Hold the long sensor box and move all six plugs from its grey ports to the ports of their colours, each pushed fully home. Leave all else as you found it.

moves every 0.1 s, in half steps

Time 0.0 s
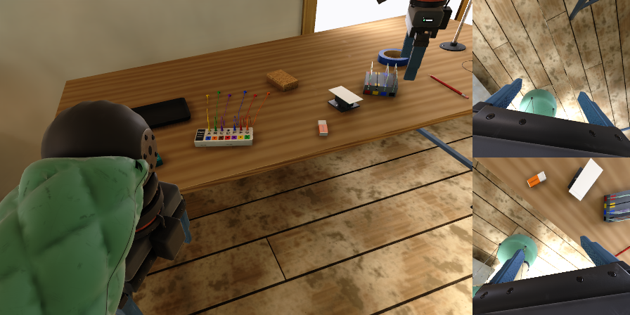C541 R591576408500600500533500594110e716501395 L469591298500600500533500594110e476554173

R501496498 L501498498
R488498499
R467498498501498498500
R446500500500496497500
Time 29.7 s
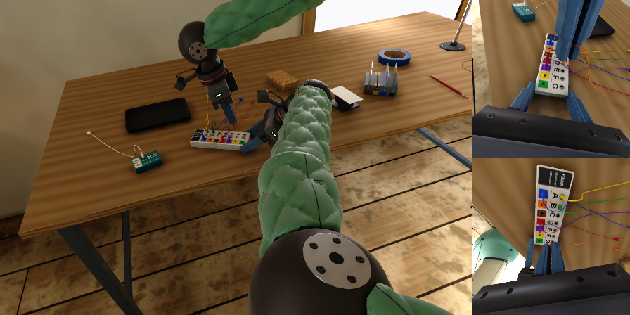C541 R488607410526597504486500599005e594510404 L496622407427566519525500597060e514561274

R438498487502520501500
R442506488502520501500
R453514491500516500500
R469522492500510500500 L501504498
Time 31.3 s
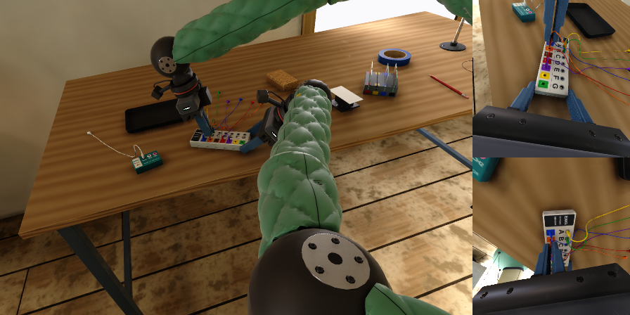C541 R473614408526597499503500600005e579516398 L496622407427566519525500597060e514561274

R502508497
R502508497
R501506498
R501510498
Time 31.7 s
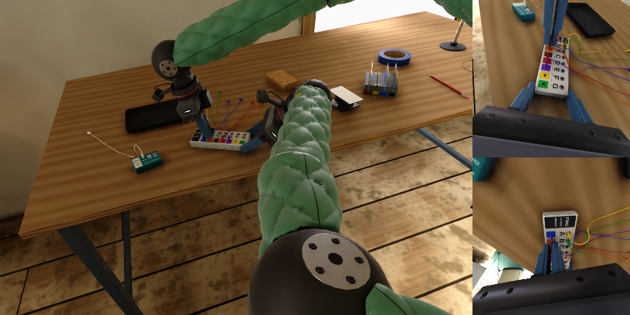C541 R473615408526597499503500600005e578517398 L496622407427566519525500597060e514561274

R501516498
R501498498 L501498498500500500500
hold
hold
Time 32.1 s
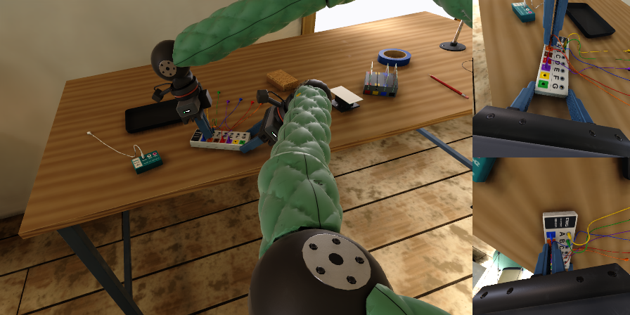C541 R473615408526597499503500600005e578517398 L496622407427566519525500597060e514561274

hold
L500498497
hold
hold
R501494498
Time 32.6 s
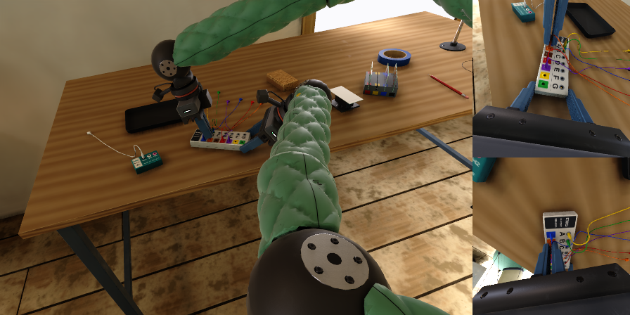C541 R473615408526597499503500600005e579517398 L496622407427566519525500597060e514561274

R501490498500502500500
R501490498
R503492500
R503494500
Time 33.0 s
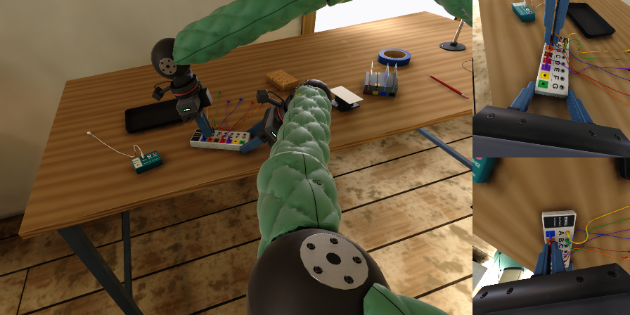C541 R473614408526597499504500600005e579517398 L496622407427566519525500597060e514561274

hold
R501496498
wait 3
R501500498
R501504498
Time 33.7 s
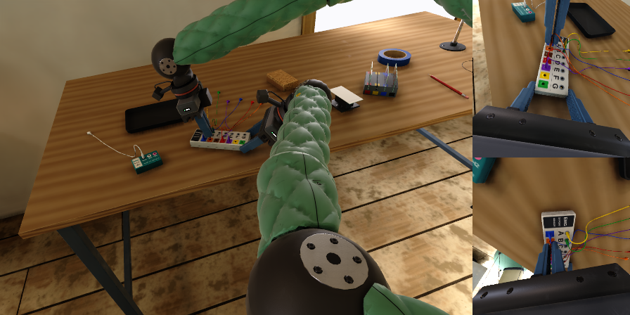C541 R473615408526597499504500600005e579517398 L496622407427566519525500597060e514561274

R501508498
R501508498
R502510497
R502510497
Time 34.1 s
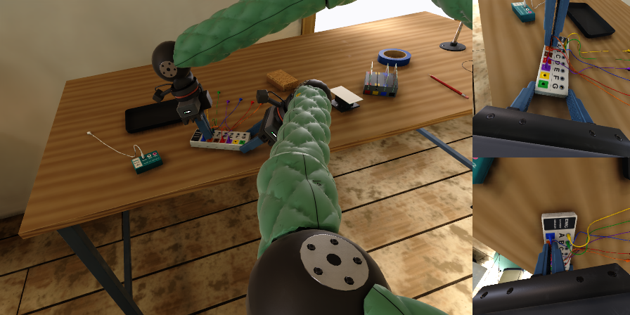C541 R473616408526597499504500600005e578518398 L496622407427566519525500597060e514561274

R501514498
R503516500
R503518500
R501498498
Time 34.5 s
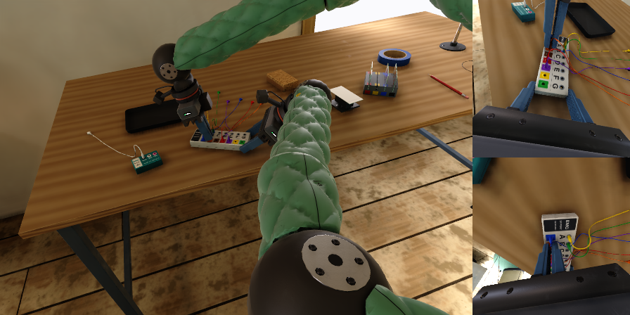C541 R473617408526597499504500600005e578518398 L496622407427566519525500597060e514561274

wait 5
R502496497 L502496497
hold
hold
hold
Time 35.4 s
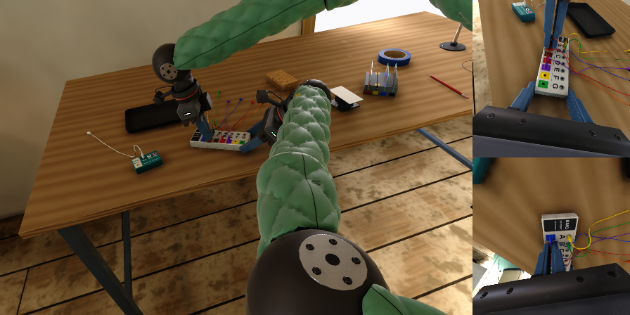C541 R473617408526597499504500600005e578518398 L496622407427566519525500597060e514561274

hold
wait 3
R501496498500500500510 L501496498500500500510
R501496498500500500509 L501496498500500500508
hold
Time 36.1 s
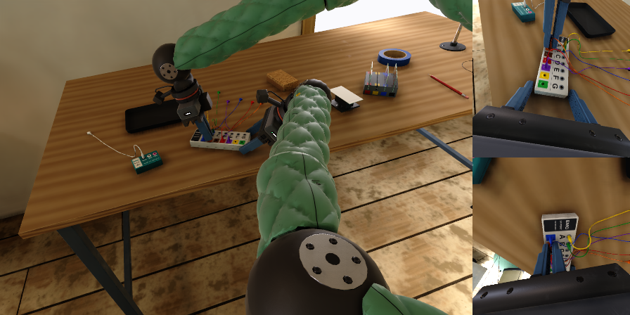C541 R473618408526597499504500600014e578518398 L496622407427566519525500597070e514561274

hold
hold
R501486498
R498470499
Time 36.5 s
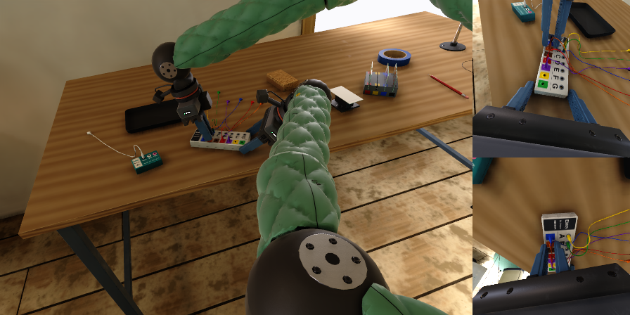C541 R473616408526597499503500600014e578518398 L496622407427566519525500597068e514561274

R490458500 L497494498
R482450502 L494496498
R478456514501508506500 L491498499
R479466529502516514500 L490498500500500500478
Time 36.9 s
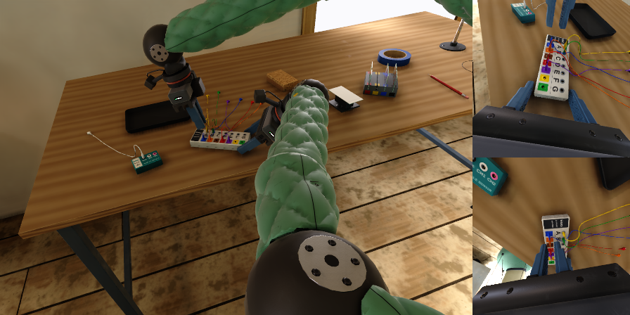C541 R468607411523597498507500600014e577515396 L494622407427566519525500597068e514561274

R483486542503522520500
R484504543503524520500
R490524532504518515500
R498536513501508508500
